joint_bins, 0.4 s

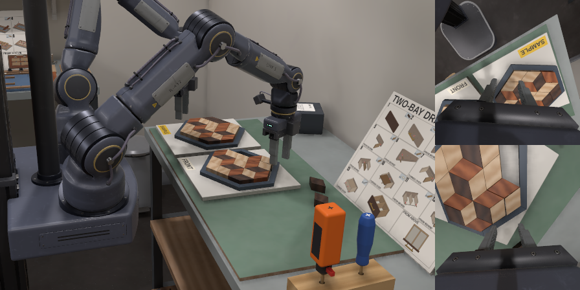R joints -22 57 -7 68 -15 63 85, 573 -45 75, 0 0 -100, 86 50 0, 46. L joints 4 15 -1 116 -26 51 -22, 383 268 114, -1 0 -100, 56 83 0, 46. Torso joints 541. Base. Camera -65 -1374 707, 30 87 -38, 95 -32 3

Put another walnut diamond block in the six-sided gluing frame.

158 119 125 125 127 130 93 107 128 128 128 128 128 128 128 107 128 128 128 128
